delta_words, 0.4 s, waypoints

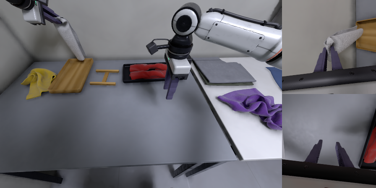R 112 347 326, 0 100 0, -4 0 100, 46. L -420 179 662, -3 57 82, 2 82 -57, 13. Base. Head 0 48. Camera 466, 0 74 67, 100 0 0

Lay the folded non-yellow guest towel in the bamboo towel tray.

L right 4 down 18 away 23 tipaway 4 ccw 25 tipleft 1 close 2 B500500500
